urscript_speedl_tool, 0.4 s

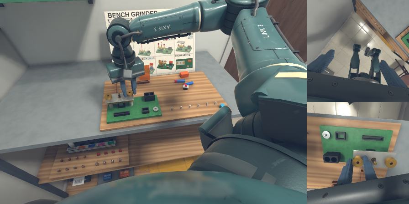R -88 346 388, 0 100 0, -89 0 -46, 24. L -361 102 68, 0 100 0, 76 0 65, 110. Base. Head -40 46. Camera 442, 0 72 70, 100 0 0

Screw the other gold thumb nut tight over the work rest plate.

speedl(in_tool([0.001, 0.000, 0.000, 0.02, 0.02, 1.89]), a=5) # right
rq_move(255) # right
speedl(in_tool([0.000, 0.000, 0.000, 0.00, 0.00, 0.00]), a=5) # left
rq_move(0) # left
set_base([0.000, 0.000, 0.000])
set_head([0.00, 0.00])
